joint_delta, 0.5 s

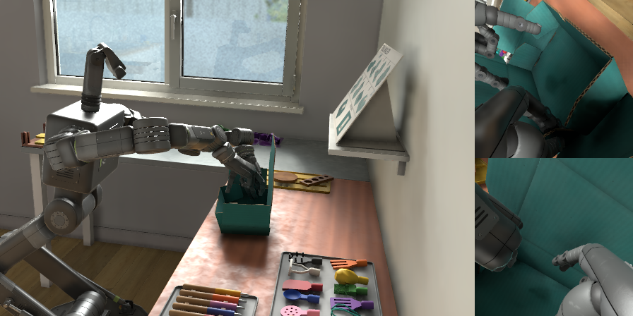R joints 118 20 -111 94 70 -56 83, 584 1 105, 2 13 -99, 100 8 3, 96, tips 15 -9 124, 23 103 125, 6 103 126, -10 40 66, -21 39 60. L joints 71 32 -52 85 76 -71 -51, 607 115 43, 33 6 -94, -10 99 3, 0, tips 15 -40 124, 23 -52 126, 6 -52 124, -10 -43 56, -22 -42 51. Torso joints 194. Base. Camera 729 -1595 731, -10 95 -30, 99 12 4

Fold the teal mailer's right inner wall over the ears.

R545782504717368571593500t500498499i500502500m500502499r500500500l500500500 L501499499497501497500500t508471486i496520491m499510496r500500500l500500500 T497 B500500500
